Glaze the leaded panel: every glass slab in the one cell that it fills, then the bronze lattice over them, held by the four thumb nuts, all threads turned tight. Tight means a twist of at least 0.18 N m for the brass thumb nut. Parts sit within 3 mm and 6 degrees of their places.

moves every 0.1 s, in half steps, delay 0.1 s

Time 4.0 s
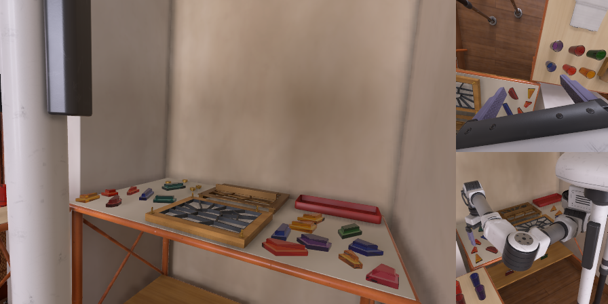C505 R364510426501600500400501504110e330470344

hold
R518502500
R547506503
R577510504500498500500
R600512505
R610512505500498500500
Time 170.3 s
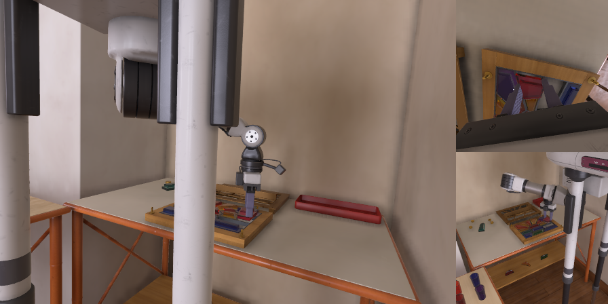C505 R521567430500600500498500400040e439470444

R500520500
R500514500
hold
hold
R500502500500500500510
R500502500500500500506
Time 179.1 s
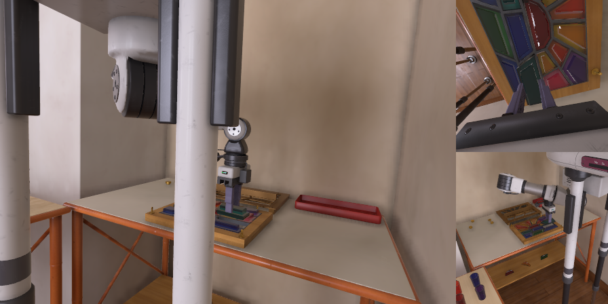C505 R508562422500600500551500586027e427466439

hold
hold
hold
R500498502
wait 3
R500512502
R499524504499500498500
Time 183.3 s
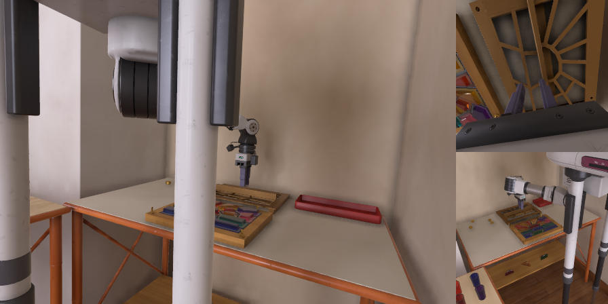C505 R523560497500600499544501590030e449477448

R507508532
hold
hold
hold
R500514498500498498500
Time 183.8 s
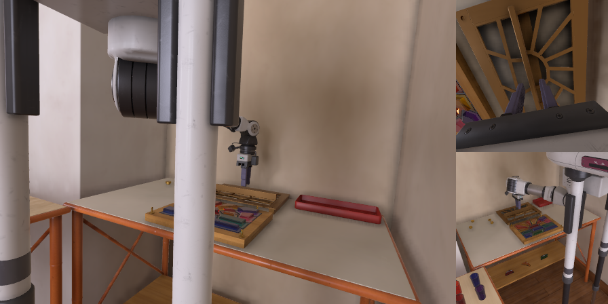C505 R524561503500600500544500590030e454480449

R499528498
R499536498
R498532500
R500518500
hold
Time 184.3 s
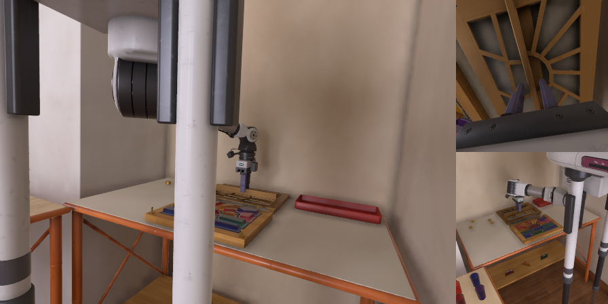C505 R524568503501600500543500590030e454484449

hold
R500500498500500500470
hold
hold
hold
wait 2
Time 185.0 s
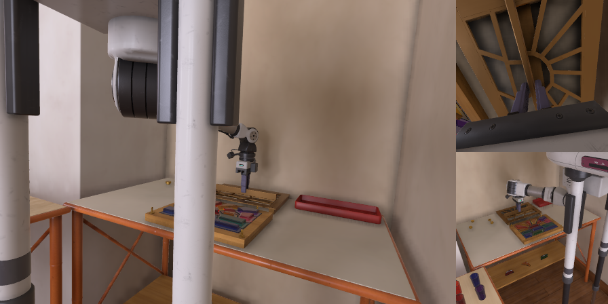C505 R524568503501600500543500590010e454484449

hold
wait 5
R500474498
R497448493
R482438473
R463450448
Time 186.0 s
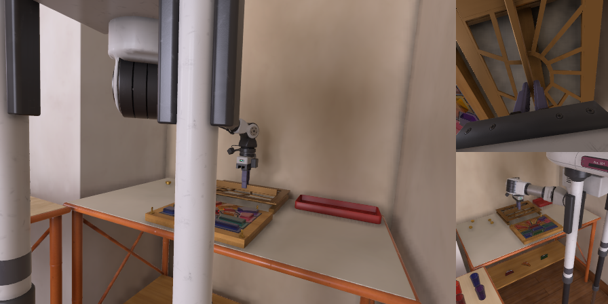C505 R524562501501600500543500590010e453481449

R454470434500502500500
R451486427
R448496422e424480474
R448498422
R448500422
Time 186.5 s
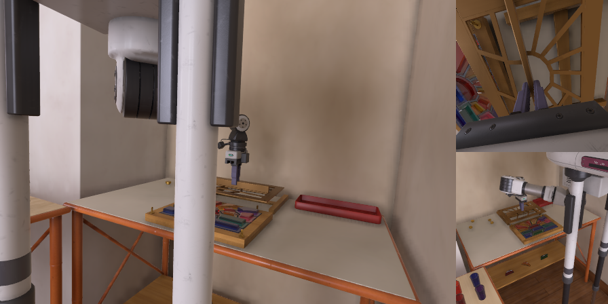C505 R511557483501600500544499590010e435472443

R448498424
R448498424
R448498422500502500500
R448498422
R450498423
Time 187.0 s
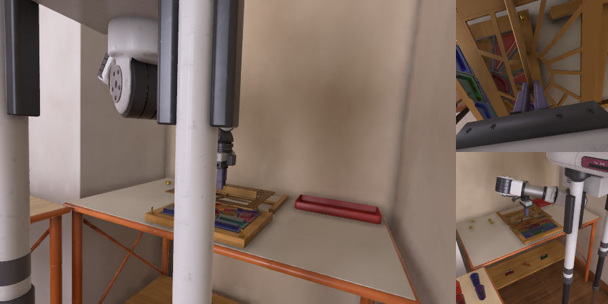C505 R498557463501600501545499589010e419466434

R450498425
R449498427498502500500
R454498434
R464498444
R481498467
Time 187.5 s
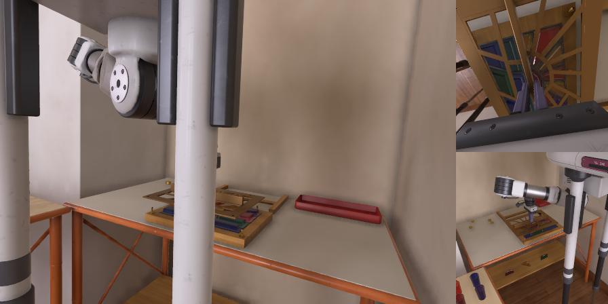C505 R485557444501600500546499589010e405461423

R493498488
hold
hold
R514500495
R527502490500498502500
R534504485
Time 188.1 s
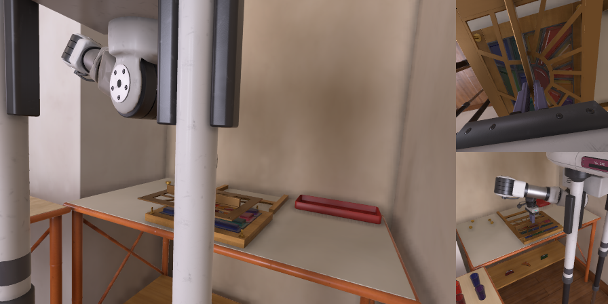C505 R485557441501600500545500589010e404460421

R532506485500500500500
R526508487
R516510493
R507514497
R502514500
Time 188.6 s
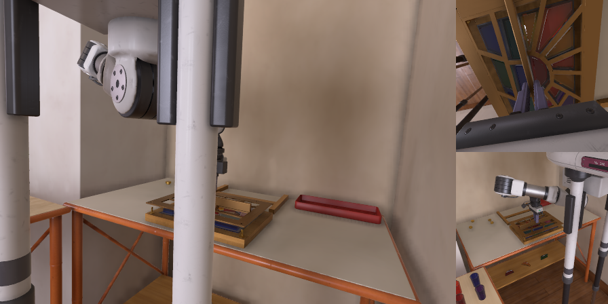C505 R492560438500600499545500589010e410462427

R500514500
R500514500
R500518500
R500518500
R500512500
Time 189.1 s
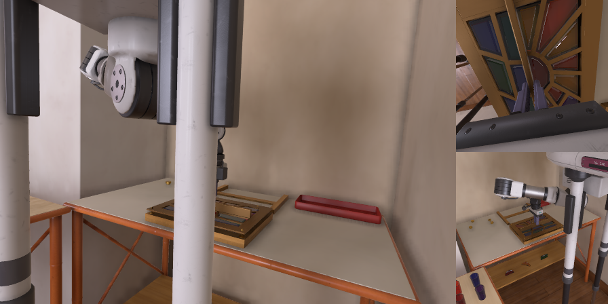C505 R492564438500600499545500589010e411465429

hold
hold
R500500500500500500510
R500500500500500500509
hold
hold
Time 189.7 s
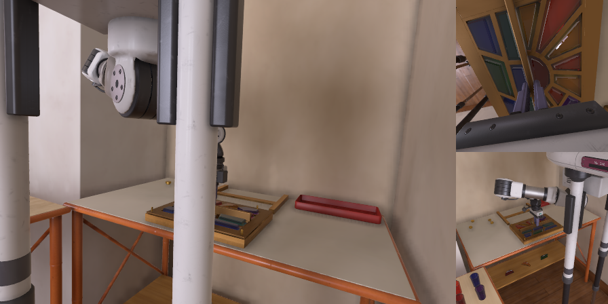C505 R492566438500600500545500589010e411466429

hold
hold
R499476506
R494454519
R486460552500498500500
R478480585500496500517
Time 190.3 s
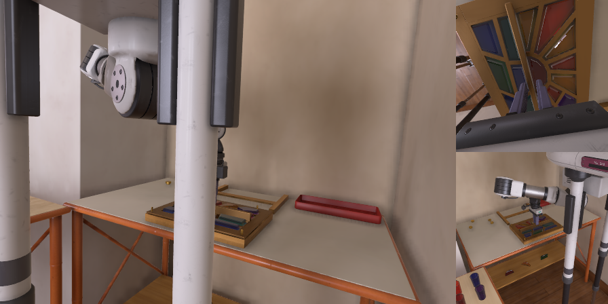C505 R491561439500600500545500589019e410463427

R474494603500492500500
R471498606500490500500e493518503
R471500606500490500500e498524508
R471500608500490500500
R473500609502490500500
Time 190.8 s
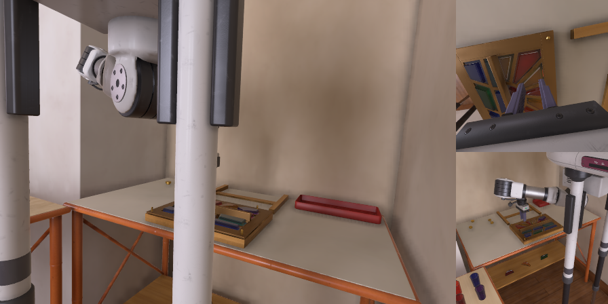C505 R484559465500600499539501592035e409466427

R473500609502490500500
R473500607502490500500
R473500609502490500500
R473500609502490500500
R473500609502490500500
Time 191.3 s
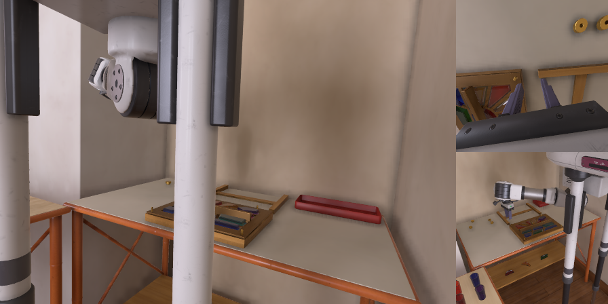C505 R477559493500600499530500595036e415472433

R471500606500490500500
R473504605502490500500
R479520592502492500500
R483536574502494500500
R489546547
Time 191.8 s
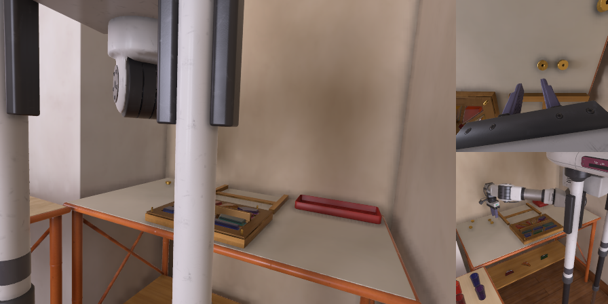C505 R470561520501600499522501598036e429481442

R495548523
R498532508
hold
hold
hold
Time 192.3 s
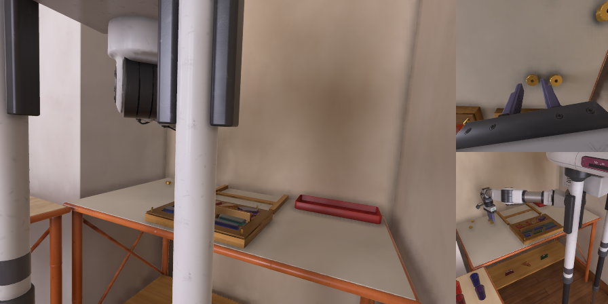C505 R468569527500600500521500598036e435489445

R499512504
R497524505
R497528503
R498524500
R500514500
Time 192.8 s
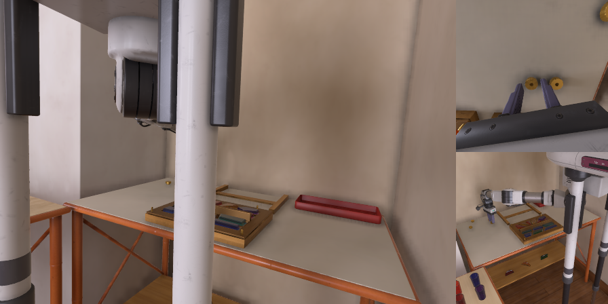C505 R467573528500600500521500598036e437491445

hold
R500500500
R500500500500500500464
hold
R500500500
hold
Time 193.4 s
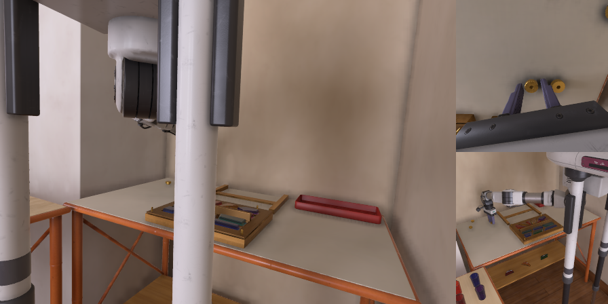C505 R467575528500600500521500598034e437492445

hold
hold
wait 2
R500472500
R499442496
R494418482500498500500
